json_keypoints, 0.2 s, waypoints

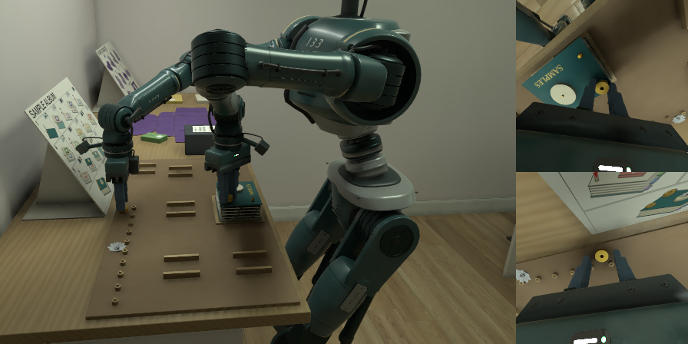R 552 -19 38, 0 0 -100, -3 -100 0, 40. L 301 47 73, -1 0 -100, 73 69 -1, 22. Base. Camera 414 1057 527, -17 -92 -36, -99 17 3
{"right": {"points": [552.1, -18.8, 157.5, 553.1, 11.7, 37.6, 551.5, -48.8, 37.5]}, "left": {"points": [301.8, 47.4, 192.9, 316.5, 61.7, 72.8, 285.8, 32.6, 73.1]}, "base": [0.0, 0.0, 0.000]}

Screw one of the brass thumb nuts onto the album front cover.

{"right": {"points": [552.1, -18.8, 157.5, 553.1, 11.7, 37.5, 551.5, -48.7, 37.4]}, "left": {"points": [301.9, 48.3, 191.9, 317.7, 52.2, 71.8, 284.7, 42.3, 72.1]}, "base": [0.1, 0.0, 0.000]}
